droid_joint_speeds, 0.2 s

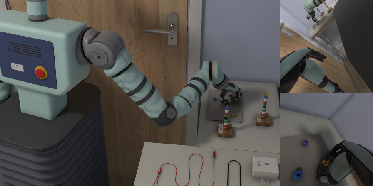R joints 7 36 19 90 36 -86 65, 427 -575 6, 0 0 -100, 61 -79 0, 12, tips 14 22 91, 14 57 91, 6 36 62. L joints -8 -2 -24 144 67 -131 11, 249 60 81, 0 0 -100, -42 91 0, 81, tips 13 10 103, 18 -89 104, 3 -90 105. Torso joints 253. Base. Camera -1062 -901 1102, 74 36 -57, 42 -91 -4

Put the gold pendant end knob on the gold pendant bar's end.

[0.00, 0.00, -0.01, -0.02, -0.02, 0.03, -0.01, 0.85, 0.000, 0.000, 0.000, 0.000, 0.000, 0.000, 0.000, 0.000, 0.000, 0.00, 0.00, 0.00, 0.00, 0.00, 0.00, 0.00, 0.00, 0.000, 0.000, 0.000, 0.000, 0.000, 0.000, 0.000, 0.000, 0.000, 0.000, 0.000, 0.000, 0.00]
